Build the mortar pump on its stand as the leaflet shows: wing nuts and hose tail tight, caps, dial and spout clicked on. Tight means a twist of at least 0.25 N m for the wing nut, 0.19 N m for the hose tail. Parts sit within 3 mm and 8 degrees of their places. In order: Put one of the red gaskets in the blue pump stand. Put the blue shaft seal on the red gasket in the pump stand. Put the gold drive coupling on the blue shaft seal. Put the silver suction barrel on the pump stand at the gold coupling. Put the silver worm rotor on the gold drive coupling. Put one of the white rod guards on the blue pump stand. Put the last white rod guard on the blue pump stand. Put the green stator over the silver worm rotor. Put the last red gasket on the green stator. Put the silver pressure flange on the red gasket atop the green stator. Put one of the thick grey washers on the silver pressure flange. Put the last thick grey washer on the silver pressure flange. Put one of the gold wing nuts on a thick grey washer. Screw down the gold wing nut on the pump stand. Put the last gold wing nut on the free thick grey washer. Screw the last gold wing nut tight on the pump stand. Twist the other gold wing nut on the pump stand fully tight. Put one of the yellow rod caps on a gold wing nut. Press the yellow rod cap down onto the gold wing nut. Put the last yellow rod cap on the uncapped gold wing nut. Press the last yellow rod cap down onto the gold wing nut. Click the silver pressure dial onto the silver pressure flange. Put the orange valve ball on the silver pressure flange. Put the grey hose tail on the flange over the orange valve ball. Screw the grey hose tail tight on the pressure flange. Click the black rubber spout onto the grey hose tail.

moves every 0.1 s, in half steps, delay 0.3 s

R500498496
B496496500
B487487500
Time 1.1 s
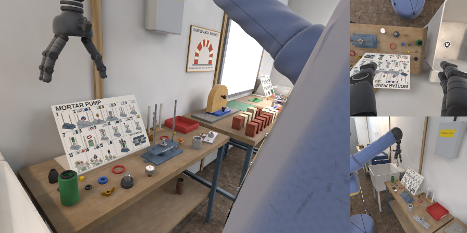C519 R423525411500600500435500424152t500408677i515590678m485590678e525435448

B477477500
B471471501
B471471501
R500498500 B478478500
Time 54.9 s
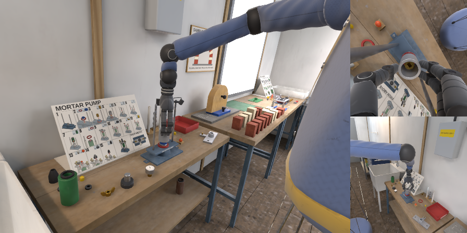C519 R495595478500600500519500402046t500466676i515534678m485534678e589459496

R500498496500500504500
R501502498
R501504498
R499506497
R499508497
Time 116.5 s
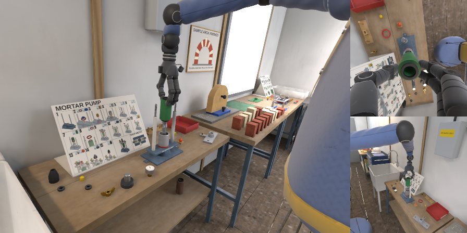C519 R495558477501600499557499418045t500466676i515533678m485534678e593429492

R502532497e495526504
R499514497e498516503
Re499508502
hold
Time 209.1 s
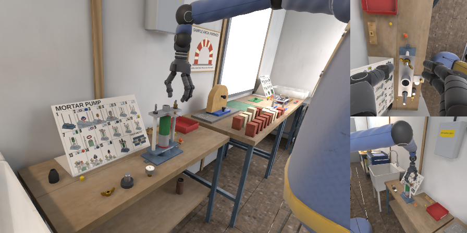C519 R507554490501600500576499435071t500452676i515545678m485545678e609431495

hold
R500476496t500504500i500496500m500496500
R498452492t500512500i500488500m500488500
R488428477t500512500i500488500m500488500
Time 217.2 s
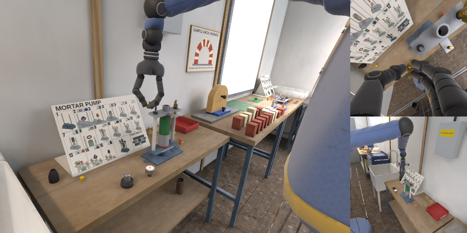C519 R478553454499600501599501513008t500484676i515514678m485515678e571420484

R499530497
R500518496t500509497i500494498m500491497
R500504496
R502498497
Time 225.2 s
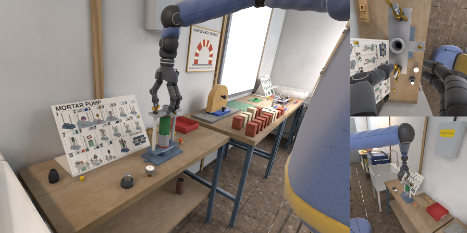C519 R493561462499600500576501435070t500452677i515545678m485545678e587432492

R501498457501500498500t500504500
R484498459
R469498462e461498492
R460498477
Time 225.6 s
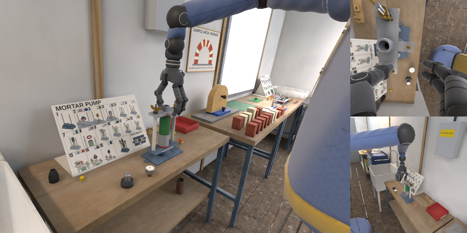C519 R499561456499600500576501435071t500451677i515545678m485545678e591432493

R457496494
R464496512t500498500
R472498525t500497500
R483498534t500496500
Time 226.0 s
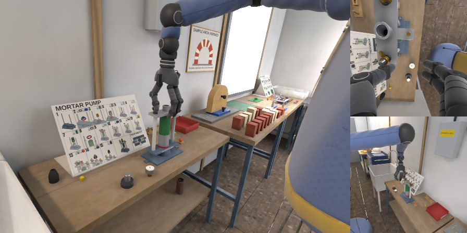C519 R493562451500600501576501435067t500456677i515545678m485545678e583431491

R497498537t500495500
R512498535t500495500
R527498529e536498509
R537498516
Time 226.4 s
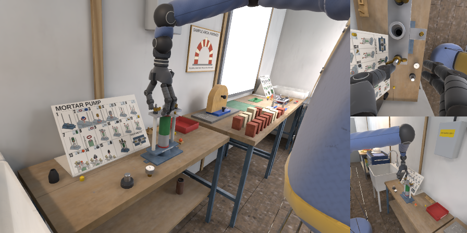C519 R487561457500600500576500435068t500455676i515545678m485545678e580432490

R539496499
R538496485t500501500
R532498472t500503500
R519498462
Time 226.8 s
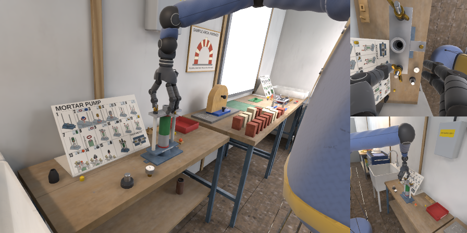C519 R493562462499600500576501435073t500450677i515545678m485545678e586432492

R506498457t500505500
R488498456t500505500
R472498461t500505500
R462498474t500502500e459500491
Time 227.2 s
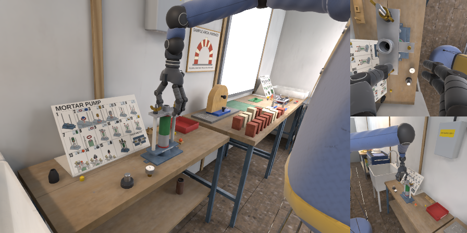C519 R499562457499600501576501435073t500450677i515545678m485545678e590432493

R458498490e464498491
R460498505t500498500
R468498521t500497500
R479496532t500496500
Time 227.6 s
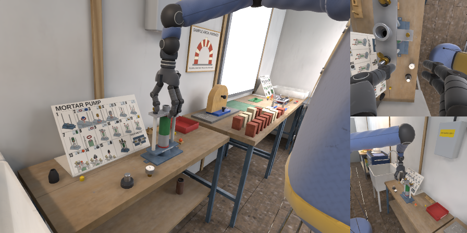C519 R493562451500600501576501435067t500456676i515545678m485545678e583432491

R494498538t500495500
R512498536t500495500
R524498530
R533496519
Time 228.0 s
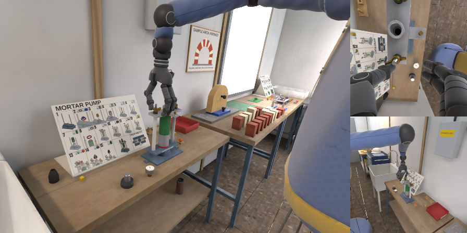C519 R487562456500600500576500435067t500455676i515545678m485545678e579432490

R539496504e534502508
R538498490e533496507
R533498475t500502500
R522498464t500503500
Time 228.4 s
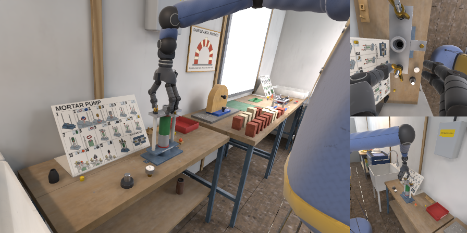C519 R492562462500600500576501435073t500450676i515545678m485545678e586433492

R510498458t500505500
R492498457t500506500
R477498459
R464498470
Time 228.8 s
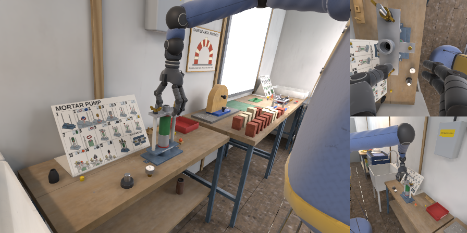C519 R498562458499600501576501435074t500449676i515545678m485545678e590432493

R458498485
R460498502t500498501
R467498518e484500496
R479498529t500496501
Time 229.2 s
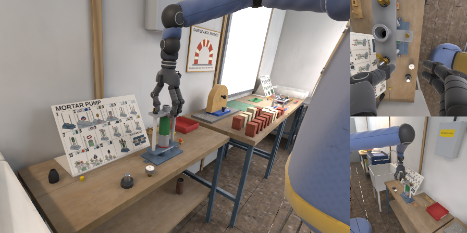C519 R493562451500600501576501435067t500456676i515545678m485545678e584432491

R491498536t500495500
R504498537t500495500
R520498534
R531496522t500497500
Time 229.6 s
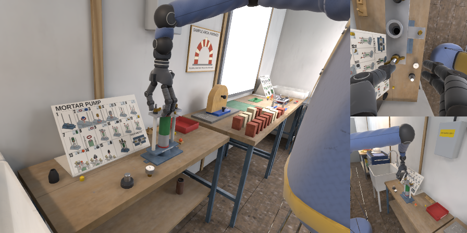C519 R487562456500600500576500435067t500455677i515545678m485545678e579432490

R539496508t500499500
R539496492
R535498479t500502500e522502506
R526498466t500504499e508500502
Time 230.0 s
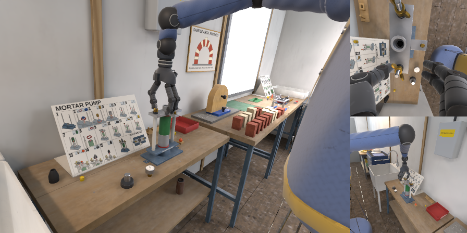C519 R492562462500600500576501435073t500450677i515545678m485545678e585433492

R514498460t500505499e496502500
R497500457t500506499e483504497
R480498459e469504494
R468498468t500502500e461506492
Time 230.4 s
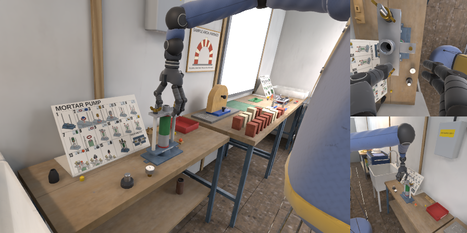C519 R498562458499600501576501435073t500449677i515545678m485545678e590432493

R458498481e463506493
R458498497t500498501e472502493
R463498513
R474498526t500496501
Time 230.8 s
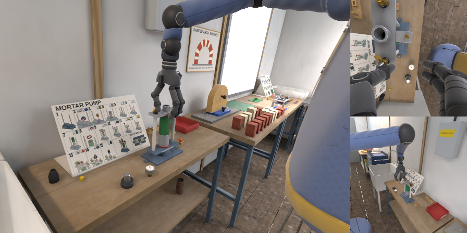C519 R494563451500600501576501435067t500456676i515545678m485545678e584432491

R485496535t500495501
R502498538
R517498535t500495500
R517490523
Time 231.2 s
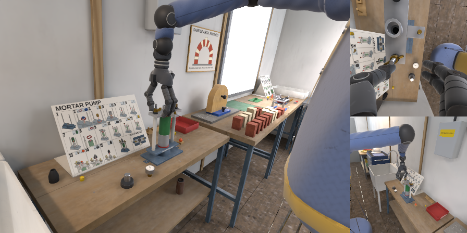C519 R487563455500600500576500435067t500456677i515545678m485545678e579432490

R506480506
R497466494
R495454493t500502500e505474496
R492458498t500503500
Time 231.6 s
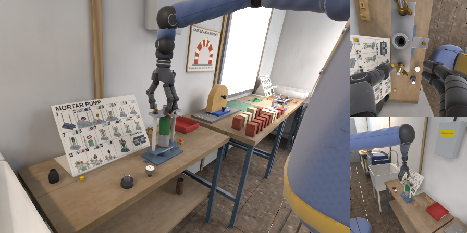C519 R489562461500600500576500435073t500450677i515545678m485545678e583432491

R485478505
R479494513
R475500516
R481498510
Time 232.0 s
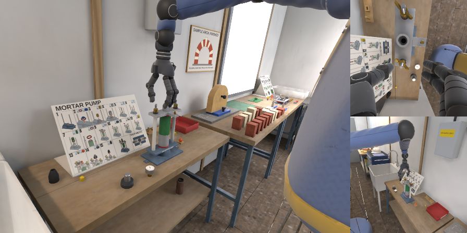C519 R488554461499600501576501435071t500452677i515545678m485545678e584428490

hold
hold
R502496497
hold
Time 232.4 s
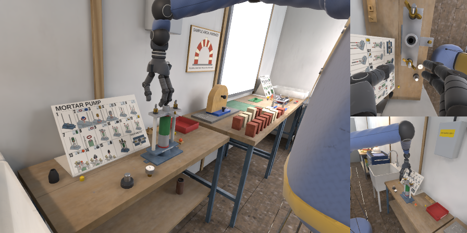C519 R483554465500600500576500435071t500452677i515545678m485545678e581428489

hold
R498500496500470500500t500504500i500496500m500496500
R498502495500438500500t500512500i500488500m500488500e493490496
R498502495500426500500t500512500i500488500m500488500
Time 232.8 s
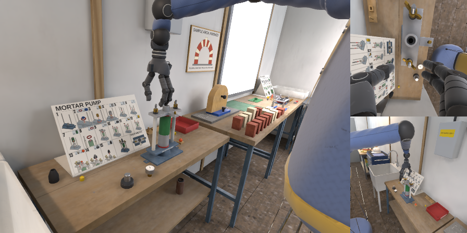C519 R484554465500600500576501435070t500452677i515545678m485545678e581428489

R498502495500424500500t500512500i500488500m500488500
R498504495500422500500t500513500i500488500m500487500e492486493
R498504496500426500500t500502500i500499500m500499500
R499510497500452500500t500506498i500496499m500495499
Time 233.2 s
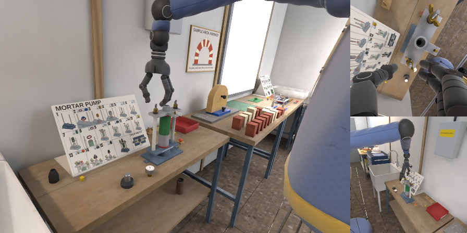C519 R483555464500600500597500474049t500463677i515535678m485535678e579425489

R500518496500480500500t500505500i500496500m500495500
R502524497t500505500
R501524498i500496500
R499522497t500505499i500496499m500496499
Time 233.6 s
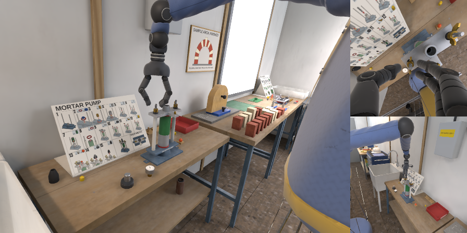C519 R483558464500600500598500518033t500472676i515528678m485527678e577423487

R500518496t500501500i500498500m500499500
R500510496
Rm500501500
hold
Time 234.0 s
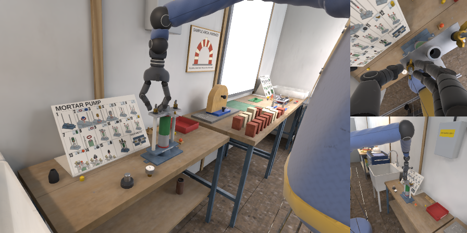C519 R483563464500600500598500519022t500478676i515523678m485521678e576426488

hold
hold
hold
R501496498
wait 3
Rt500505500i500495500m500495500
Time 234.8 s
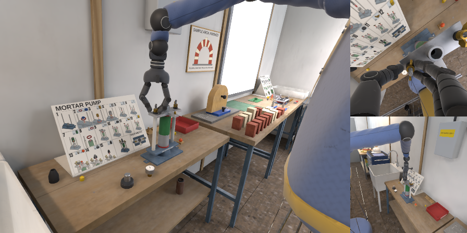C519 R483564464500600500598500518023t500477676i515522678m485522678e576427488

hold
Rt500505500i500495500m500495500
Rt500505500i500495500m500495500
Rt500505500i500495500m500500499
Rt500499500i500499500m500501500
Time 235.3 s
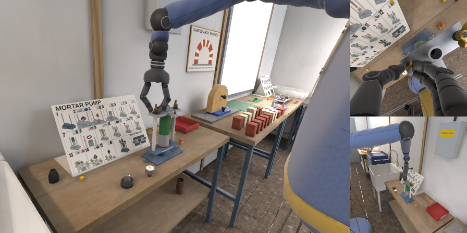C519 R483564464500600500598500518015t500481676i515518678m485519678e576427488

R499498497500516500500t500511495i500492496m500490496
R501498498500548500500t500520490i500485493m500482493
R501496498500570500500t500518492i500486494m500484494e509518508
R501496498500574500500t500520491i500485494m500482493
R501496498500576500500i500486494
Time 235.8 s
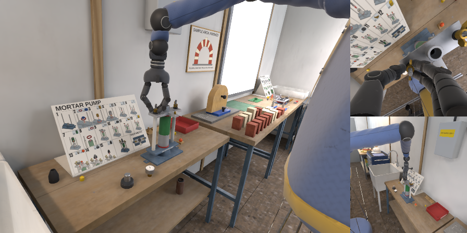C519 R483564464500600500599500517012t500483677i515516679m485518678e576428488

R502496497500576500500t500522489i500484494m500479492
R502496497500576500500t500525487i500482492m500477490e506518506
R502496497501576498500t500528485i500480491m500475489
R500496496501574498500i500481491
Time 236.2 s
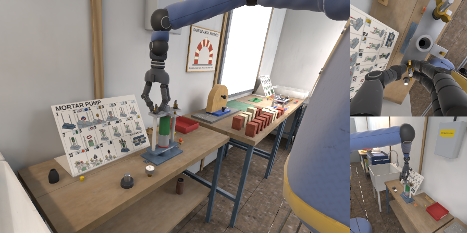C519 R483564465500600499592500461007t500485676i515513677m485517678e578432490

R500494496500576500500
R500494496500568500500i500483492
R500496496500550500500e501514503
R498494495500538500500
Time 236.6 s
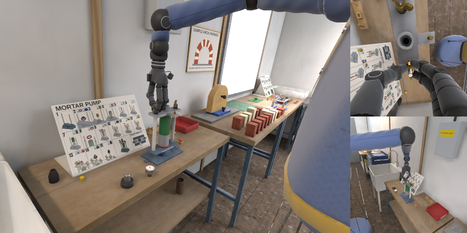C519 R484564465500600500556500417006t500486676i515511677m485517678e579436491

R498494495500536500500
R498496496500538500500
R498496496502536501500
R498494495502536501500
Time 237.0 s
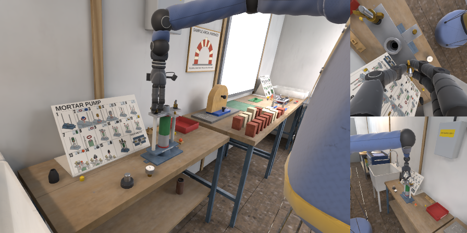C519 R484564465500600499519499402006t500485676i515510677m485517678e581439492

R498494495500536500500i500484492m500473488e502504501
R498496496500536500500
R498496496500536500500
R498494496500538500500
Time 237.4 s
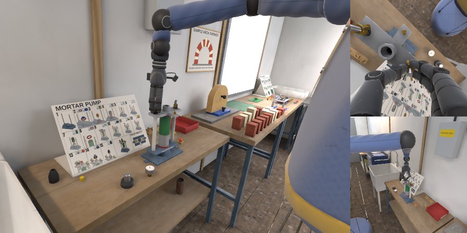C519 R485564465500600500491500400006t500485676i515510676m485518678e582441493

R498494496501538498500i500486493
R498496496500532500500
R498496496500522500500e498496499
R498496496500516500500
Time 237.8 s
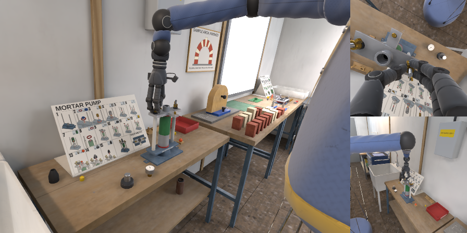C519 R485564465500600499466499406005t500486676i515509676m485517678e582442493

R498496496502514501500e493490496
R498494496502514501500
R498496496500512500500e495490497
R498496499500512500500
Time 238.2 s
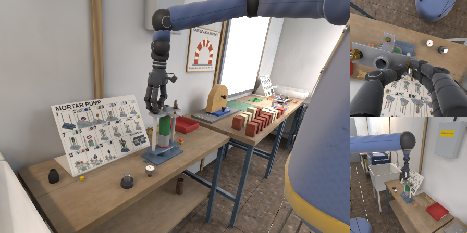C519 R485564465500600499450499414005t500485676i515509676m485517678e582442493

R498496496500512500500t500528484i500488494m500472487
R498496496500514500500
R499496497501514498500
R498494496501514498500
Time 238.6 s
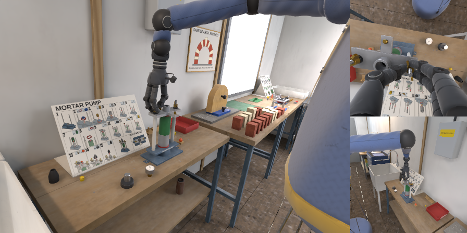C519 R485564464500600500442499418005t500486676i515509676m485518678e582440492

R498496496500514500500
R497496498500514500500i500489495m500470486
R498496499500514500500
R497496498500514500500
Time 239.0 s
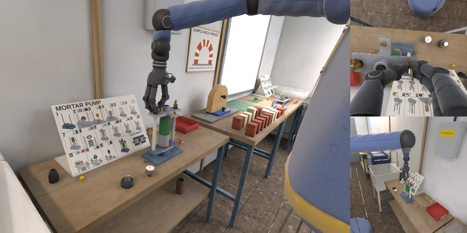C519 R485564464500600500435500424006t500486675i515509676m485519678e582440492

R497496498501514498500
R497496498501514498500i500492496m500468485e498496499
R497496498500516500500
R497496498500516500500
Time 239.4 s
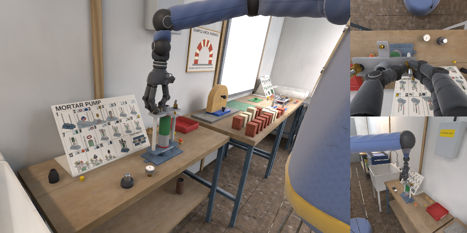C519 R485564464500600499429499430006t500486675i515507675m485520679e582441493

R499498497500496500500
Ri500495498m500466484
hold
hold
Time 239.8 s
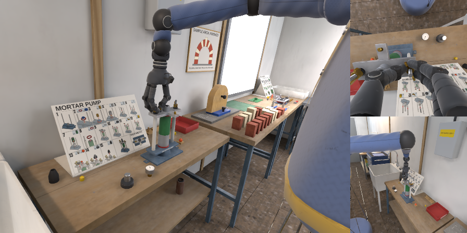C519 R485564464500600499423499436006t500485676i515506675m485521679e582441492

hold
R498498499502464501500t500517492i500497499m500479492
R498498499502426501500t500503499i500499500m500496499e493486496
R497498498502412501500t500499500i500500499m500502500
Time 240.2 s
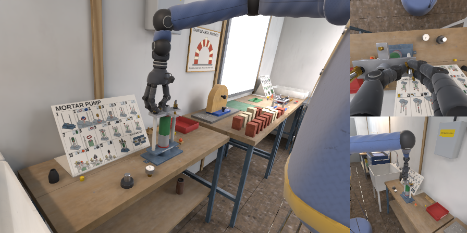C519 R485564464500600499426499432005t500486675i515506675m485521679e582441493

R497498498502416501500t500498500i500500499m500505501
R497498501500446500500t500498499i500500498m500506500
R497498501500480500500t500496499i500504499m500507500
Rt500492500i500510500m500506500
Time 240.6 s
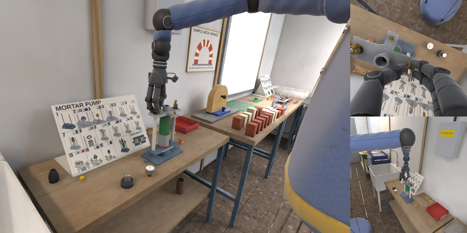C519 R485564464500600499469499405011t500482676i515512677m485520678e581438492

Rt500491500i500512501m500503500
R502498497t500495501
Ri500504501
Ri500500501m500499500
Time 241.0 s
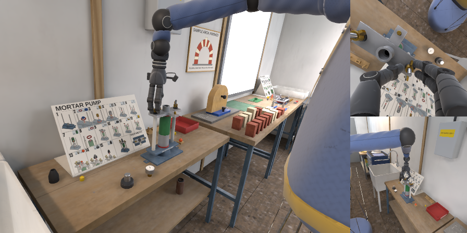C519 R485564465500600499484499401026t500475676i515521676m485527678e581437492

hold
R499486497e501490498
R499468497
R501446498500496500500
R504430500500490500500
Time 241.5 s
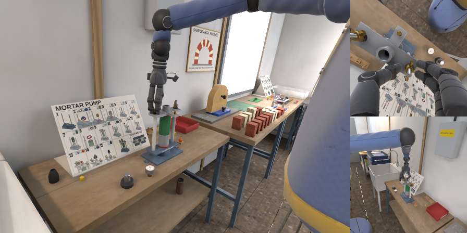C519 R485564464500600499484499401032t500472677i515527678m485527678e581437492

R513438510501472498500
R522464522501444498500e526468499
R528490532500428500500e525482500
R529496535500422500500e530486503
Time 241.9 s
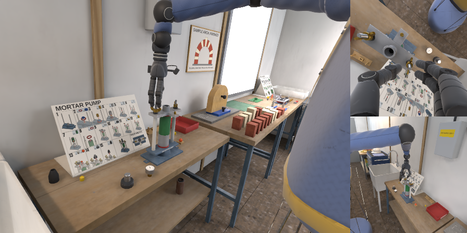C519 R485555465499600499488499401032t500472677i515526678m485526678e584431491

R530496536502422501500e530490503
R530496533502420501500e529488502
R529496530502422501500e527488501
R530494533502422501500e525490500
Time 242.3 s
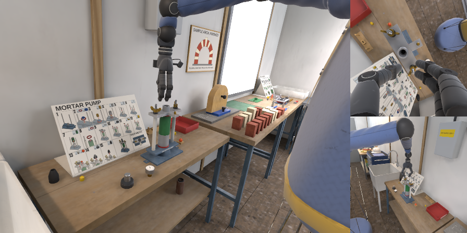C519 R490550471500600499536499407032t500472677i515526678m485526678e590425491

R531496534503422499500e527492501
R530496533500422500500e523490499
R530498533500420500500
R530496533502420501500e535514508
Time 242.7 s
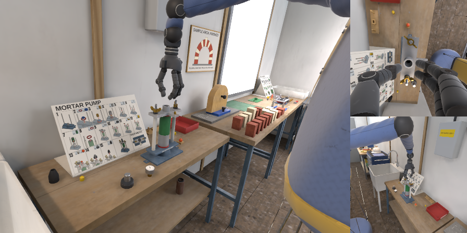C519 R497550479500600500582500443032t500472677i515526678m485526678e596422491

R525502528503434499500e528526511
R519514520501454498500
R507516508500476500500
R502508501500490500500
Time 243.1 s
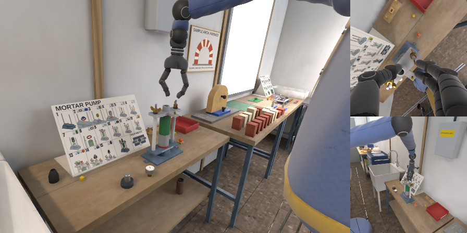C519 R503550487500600500600500499032t500472677i515526678m485526678e603420491

hold
hold
hold
hold
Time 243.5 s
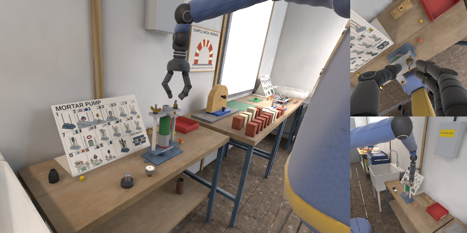C519 R506553491500600500597500522032t500472677i515526678m485526678e605423492

R500508496t500503499i500499499m500498499
R498520495502500501500t500510497i500493498m500492498e500532509
R499524497t500503499i500498499m500498499e505542512
R501522498t500509497i500493498m500493498e501538510
